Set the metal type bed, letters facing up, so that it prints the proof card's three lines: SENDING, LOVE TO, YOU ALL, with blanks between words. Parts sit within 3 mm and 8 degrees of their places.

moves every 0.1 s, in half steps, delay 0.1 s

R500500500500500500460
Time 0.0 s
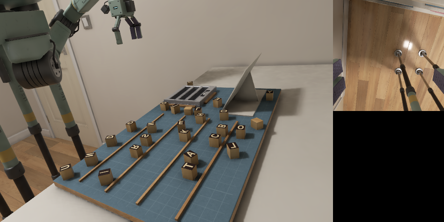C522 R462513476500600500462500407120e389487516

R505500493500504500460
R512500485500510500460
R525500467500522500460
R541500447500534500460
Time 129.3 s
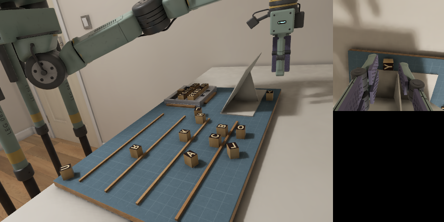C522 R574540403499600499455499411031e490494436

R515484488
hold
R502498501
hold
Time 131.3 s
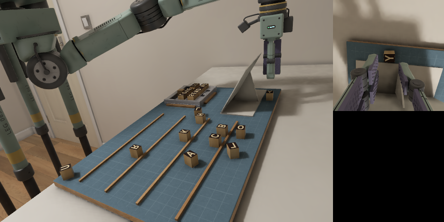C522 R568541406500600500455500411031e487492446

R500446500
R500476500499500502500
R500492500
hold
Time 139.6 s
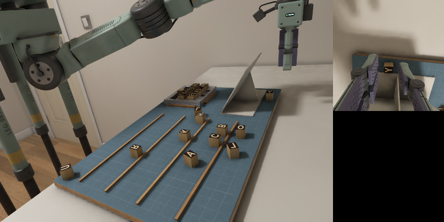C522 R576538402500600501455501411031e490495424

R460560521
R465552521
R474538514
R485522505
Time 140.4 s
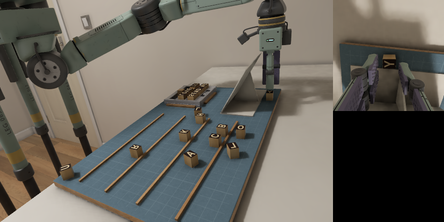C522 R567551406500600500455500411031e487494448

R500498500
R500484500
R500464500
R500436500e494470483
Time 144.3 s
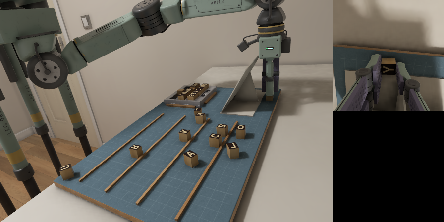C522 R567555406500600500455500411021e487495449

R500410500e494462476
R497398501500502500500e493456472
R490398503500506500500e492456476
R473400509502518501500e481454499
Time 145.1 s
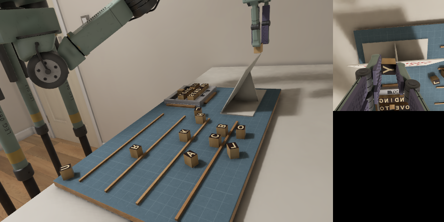C522 R557520409501600500435500424021e480479452

R377524544500584504500e449532622
R373550545500588504500e441544619
R368566545500588504500e435550612
R369574543499588504500e429544600
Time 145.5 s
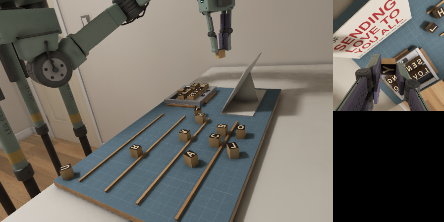C522 R532523418501600500403501474021e468483479

R373578543499586504500e426548590
R388576538499576504500e434556576
R408566530500562504500e446556559
R437548519500544504500
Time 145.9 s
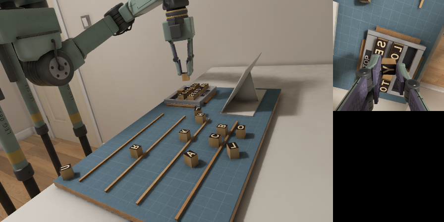C522 R506539427501600500406501533021e452493498

R459532513499528502500
R481516506499512502500
hold
hold
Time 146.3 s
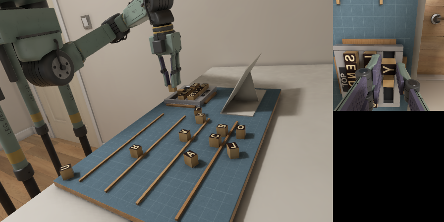C522 R497546430500600500416500553021e447500504

hold
R500514500
R499528497499500497500
R499530497
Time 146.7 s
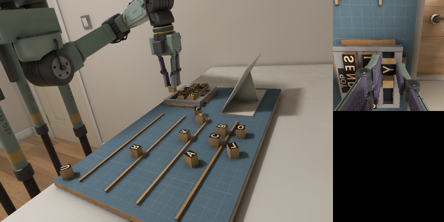C522 R497547430499600500416499553021e447501504

R501524498
R500518500
R500514500
R499506497
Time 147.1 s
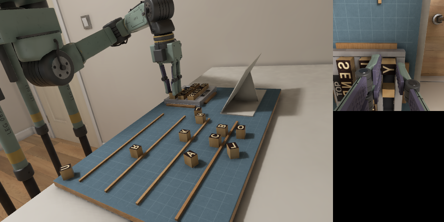C522 R496553429500600499416501554021e447504504

R498502495e501492498
hold
hold
hold
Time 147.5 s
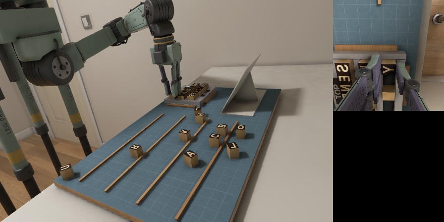C522 R496553429500600500416501554021e447503504

R500500500500500500510
R500500500500500500504
hold
hold
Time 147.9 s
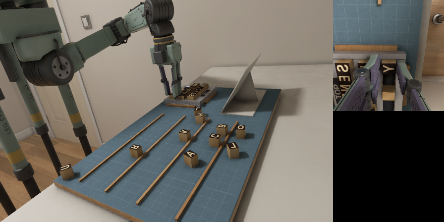C522 R496553429500600500416501554026e447503504

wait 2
R500488500
R501478498500502500505
R506482489500506500500
R511494476500514500500
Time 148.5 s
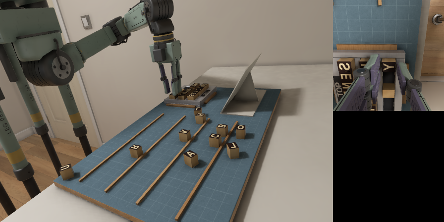C522 R496551429500600499416501554026e447502504

R523500455502526501500
R535502434502538501500
R545502412500552500500e584500433
R553502398500562500500e589502420
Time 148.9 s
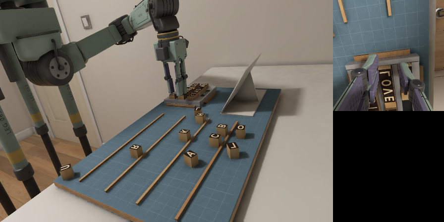C522 R501550420500600500427500568031e457503498

R556502389500566500500e590502405
R557502387498568499500e581504402
R559502385499568497500
R559502385499568497500
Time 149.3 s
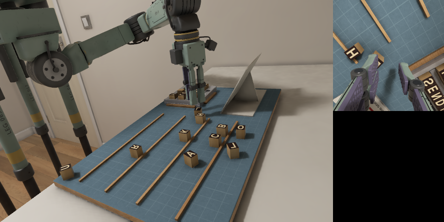C522 R512551398499600500465499594031e475503479

R559502385499568497500e556506389
R555502390498566499500e545504389
R548500405499558497500e532502403
R541500419499550497500
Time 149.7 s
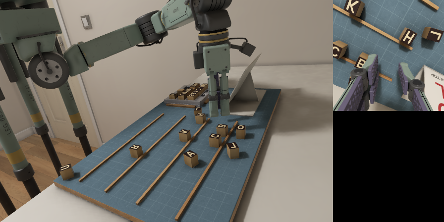C522 R524551374499600500513500599031e488504455

R530502447499532497500
R519502466499520497500
R510500485
R504500495498504499500
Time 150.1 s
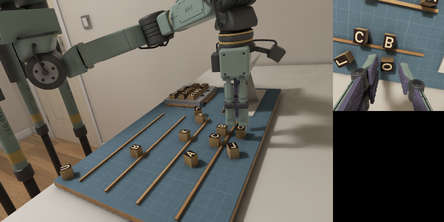C522 R531551361499600501539500592031e491505441

hold
hold
R501510503
R501520503501500498500
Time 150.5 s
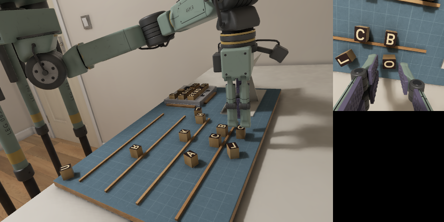C522 R531552361499600500540500591031e492505440

R501524503
R500518500
hold
R500504500
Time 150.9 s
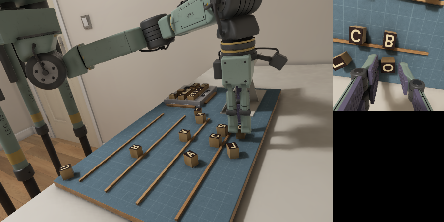C522 R531556361500600500540500591031e492508441

R500500500500500500483
hold
R500500500
hold
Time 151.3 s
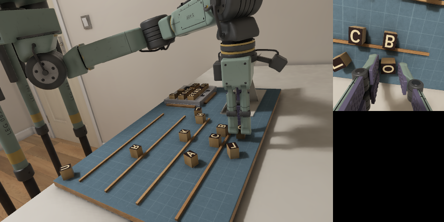C522 R531556361500600500540500591025e492508441

hold
hold
hold
hold
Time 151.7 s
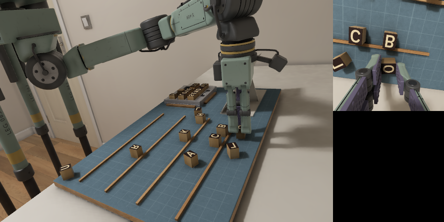C522 R531556361500600500540500591022e492508441

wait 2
R500484500
R499466502e496476500
R496448511500494500500
R490446526500486500500
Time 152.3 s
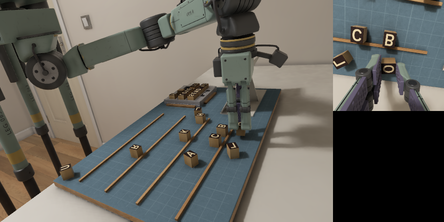C522 R531553361500600500540500591021e492506441

R478464547500474500500
R467486571500460500500
R459500594499448502500e470494600
R452502612499438502500e455490616
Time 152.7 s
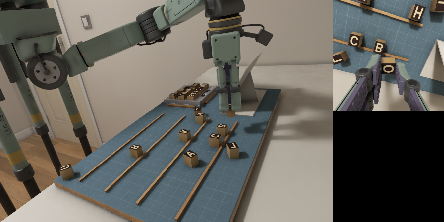C522 R527545371501600500523500597021e489502450

R448502617499434502500e447496615
R446502618499432502500e438498611
R447502619501432503500e429496606
R446502623501430503500e417494604
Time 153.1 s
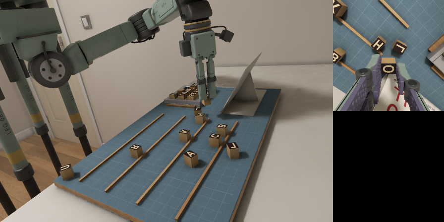C522 R517545394501600499477501597021e478501475

R447504621500432504500e408496598
R448504617499434502500e404498588
R453502604501440503500e409498573
R461502582501452503500e425500553
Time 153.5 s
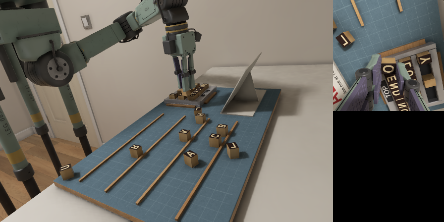C522 R505546420501600499434501575021e458500496

R474502559501466503500e444498535
R484502537499480502500
R494500517
R499500504500498500500
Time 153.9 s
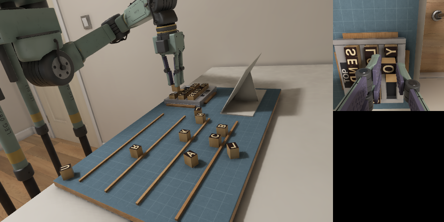C522 R499546433500600499416500555021e446500504

hold
hold
R499512502502498501500
R499524502
